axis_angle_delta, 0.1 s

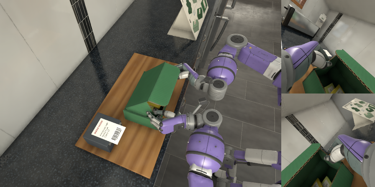R 597 -107 131, 91 33 -24, 36 -92 13, 0, tips 17 39 124, 17 54 126, 7 45 62, -10 43 56. L 595 112 131, 93 -30 -24, -33 -93 -13, 0, tips 17 -41 124, 16 -53 125, 6 -46 63, -10 -43 55. Base. Camera 478 434 732, 25 -53 -81, -92 -39 -4

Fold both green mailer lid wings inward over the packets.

right position: 0.2 0.1 -0.3; rotation: -0.24 0.89 0.38 0.7; gripper: 0.0; thumb: 0.0 -0.1 0.0; index: -0.1 0.1 0.0; middle: 0.0 0.0 0.0; ring: 0.0 0.0 0.0
left position: 0.2 -0.2 -0.4; rotation: 0.25 0.85 -0.46 1.2; thumb: 0.2 -3.1 -1.6; index: 0.7 3.2 -1.9; middle: 0.0 0.1 0.1; ring: 0.0 0.0 0.0
base: 0.0 0.0 0.0
